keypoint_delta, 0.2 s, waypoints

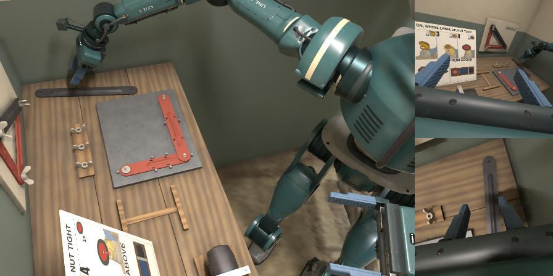R -312 770 776, -51 85 -14, -26 0 97, 50. L 257 541 229, -98 9 20, 19 -4 98, 110. Base. Camera 1679, 7 80 59, 100 -9 0

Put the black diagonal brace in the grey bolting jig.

R507525502503506512514506514 L500500500
